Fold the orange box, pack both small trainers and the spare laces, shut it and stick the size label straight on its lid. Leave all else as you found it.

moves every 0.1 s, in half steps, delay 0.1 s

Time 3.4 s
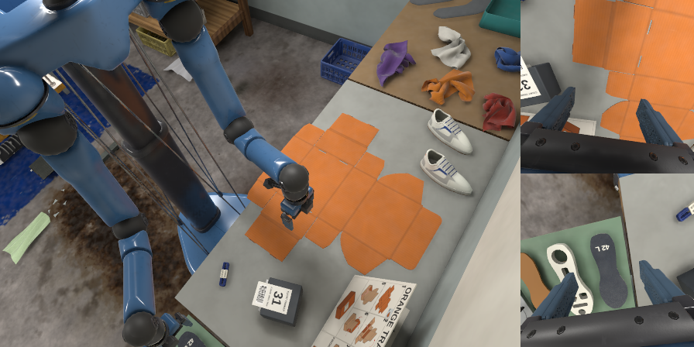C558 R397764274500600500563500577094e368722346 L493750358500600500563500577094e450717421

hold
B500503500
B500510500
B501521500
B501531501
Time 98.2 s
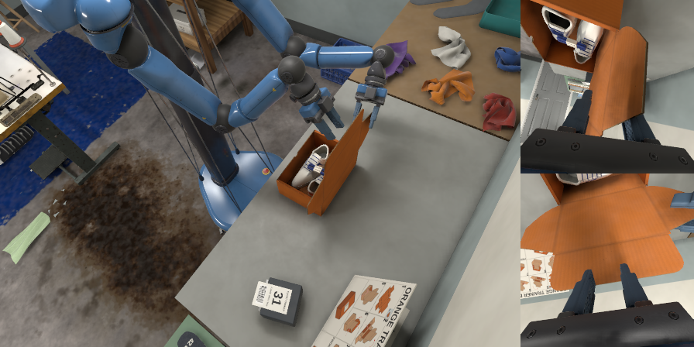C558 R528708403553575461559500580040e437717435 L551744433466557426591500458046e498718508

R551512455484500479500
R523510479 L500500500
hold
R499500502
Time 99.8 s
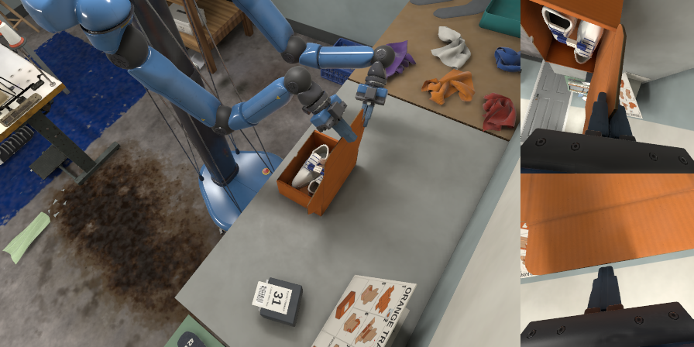C558 R536709396562564455559500580000e436718434 L551744433466557426591500458007e498717508

R483512511
R475516516
R471510519
R469510520
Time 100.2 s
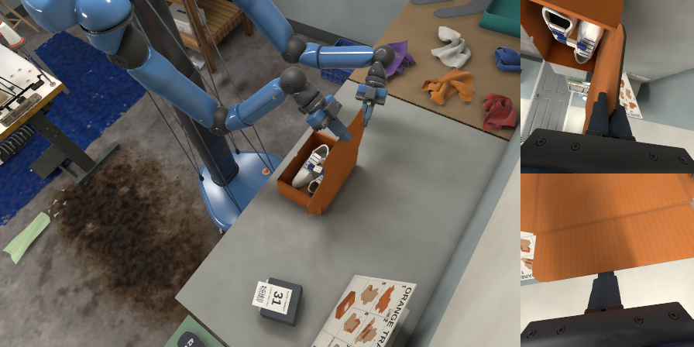C558 R532711399562564455559500580000e432721436 L551744433465557426591500458007e498717508

R467516524
R465524525
R465532525
R468538522
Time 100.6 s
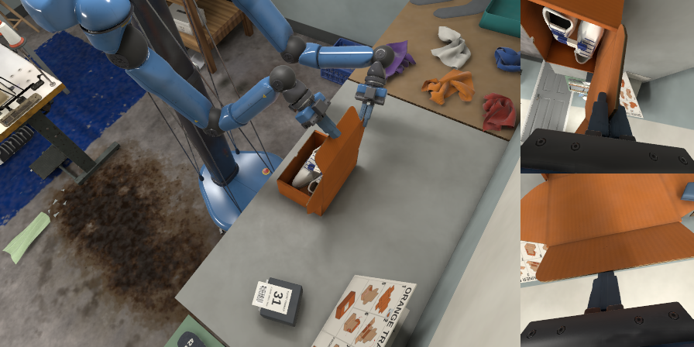C558 R525714404562564454559500580000e426724438 L551744433466557425591499458007e498718508

R473542520
R477544517
R477548517
R480552514
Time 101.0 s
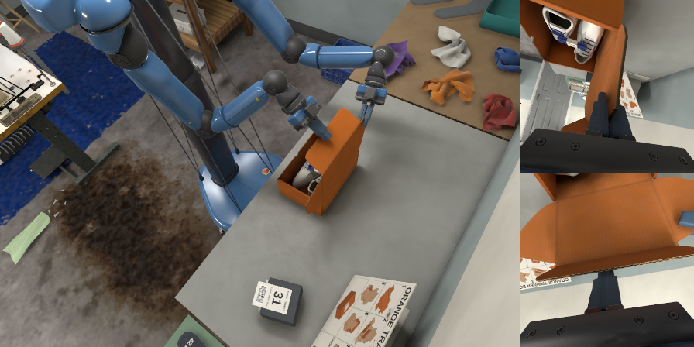C558 R519722408562564454559500580000e418728440 L551744433466557425591499458007e498718508

R486556510
R497558503
R506558496
R512556490
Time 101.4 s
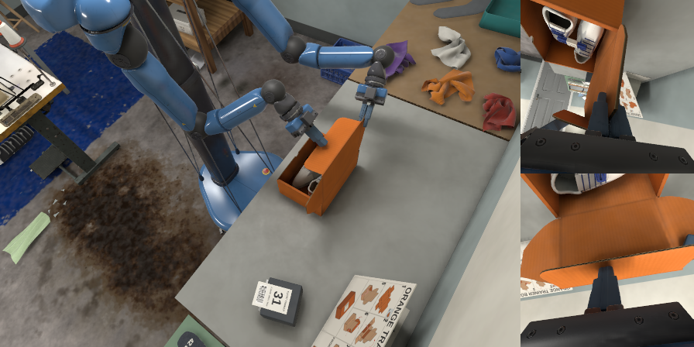C558 R518735409562564454559500580000e409730441 L551744433466557425591499458007e498718508

R521552484
R524544481
R523532483
R509514493
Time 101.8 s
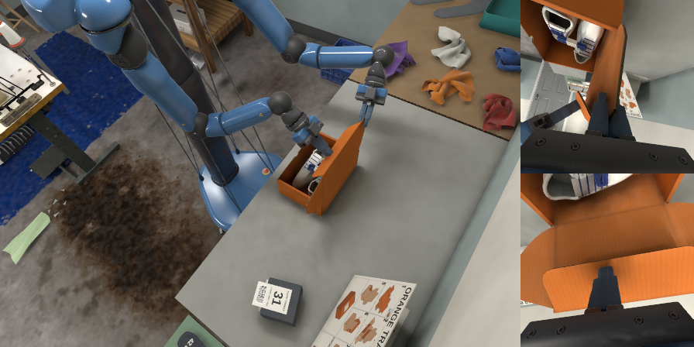C558 R522743406562564454559500580000e410730440 L551744433466557425591500458007e498718508

R488492508
R471472521
R462462528
R458458531
